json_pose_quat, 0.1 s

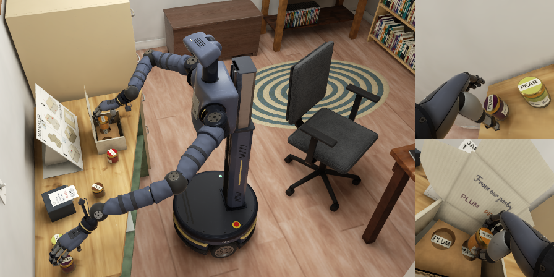R 574 -182 100, 33 -1 -94, 94 -2 33, 51, tips 15 15 124, 21 80 125, 4 81 125, -13 74 121, -27 76 109. L 752 569 90, 30 15 -94, -84 -42 -34, 96, tips 15 9 124, 21 -102 125, 4 -102 125, -12 -103 122, -27 -98 105. Base. Camera 412 1488 1513, -17 -70 -69, -98 22 1
{"right": {"position": [0.574, -0.182, 0.100], "rotation": [0.121, 0.706, 0.688, 0.117], "gripper": 0.051, "thumb": [0.015, 0.015, 0.124], "index": [0.021, 0.080, 0.125], "middle": [0.004, 0.081, 0.125], "ring": [-0.013, 0.074, 0.121], "little": [-0.027, 0.076, 0.109]}, "left": {"position": [0.752, 0.569, 0.090], "rotation": [0.147, -0.837, 0.520, -0.091], "gripper": 0.096, "thumb": [0.015, 0.009, 0.124], "index": [0.021, -0.102, 0.125], "middle": [0.004, -0.102, 0.125], "ring": [-0.012, -0.103, 0.122], "little": [-0.027, -0.098, 0.105]}, "base": [0.000, 0.000, 0.000]}

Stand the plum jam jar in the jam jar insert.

{"right": {"position": [0.574, -0.182, 0.099], "gripper": 0.036, "thumb": [0.015, 0.037, 0.120], "index": [0.020, 0.068, 0.124], "middle": [0.004, 0.072, 0.124], "ring": [-0.013, 0.073, 0.121]}, "left": {"position": [0.752, 0.569, 0.088], "gripper": 0.092, "thumb": [0.015, 0.004, 0.124], "index": [0.021, -0.097, 0.125], "middle": [0.004, -0.098, 0.125], "ring": [-0.012, -0.099, 0.122], "little": [-0.027, -0.095, 0.106]}}
